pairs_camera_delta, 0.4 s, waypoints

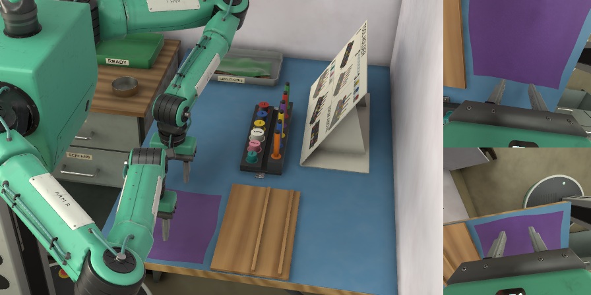R -162 202 1545, -1 80 60, -98 -12 14, 50. L -122 75 1712, 0 80 60, -98 -11 15, 50. Base. Camera 1158, 0 -80 -60

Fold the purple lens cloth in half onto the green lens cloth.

R: position x=-5 y=+40 z=+29 rotation rx=+0.1 ry=+0.1 rz=-0.1 | L: position x=-5 y=+40 z=+27 rotation rx=-0.1 ry=+0.0 rz=-0.1 | base forward=+0 left=+0 turn_left=+0.0
